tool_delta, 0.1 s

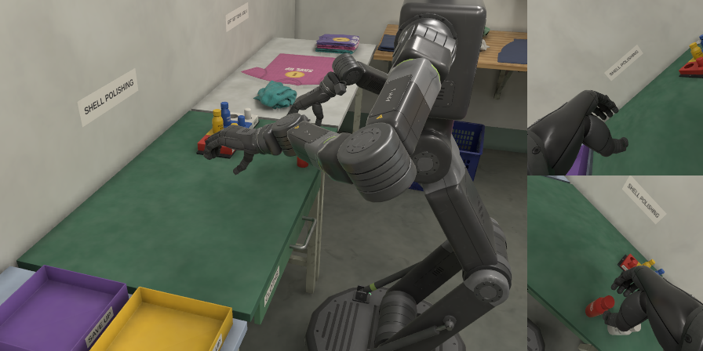R 117 648 1405, -6 100 0, -99 -6 11, 44, tips 16 18 124, 22 76 126, 4 77 125, -12 77 122, -27 78 110. L -95 571 1068, -42 87 26, 74 49 -46, 51, tips 15 -14 124, 21 -80 126, 4 -79 126, -12 -80 121, -28 -82 109. Base. Camera 1553, -1 50 87, 100 1 0

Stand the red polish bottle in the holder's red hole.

R499499514500500500499t500500500m500500500r500500500l500499500 L500500500500500500499t500501500i500500500m500500500r500499500l500500500 B500500500
